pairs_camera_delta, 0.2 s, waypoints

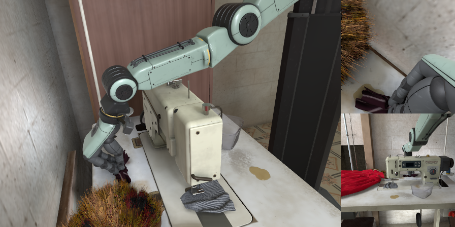R -160 156 682, 31 73 61, -93 38 1, 0, tips 19 43 150, 27 59 149, 5 59 149, -16 58 146. Camera 449, -5 -90 -44

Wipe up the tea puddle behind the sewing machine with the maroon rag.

position x=-3 y=-2 z=+7 rotation rx=+0.0 ry=-0.3 rz=+0.2 grip=+1 thumb thumb_x=+2 thumb_y=+18 thumb_z=-6 index index_x=-1 index_y=-8 index_z=-3 middle middle_x=+0 middle_y=-2 middle_z=-1 ring ring_x=+0 ring_y=+0 ring_z=+0
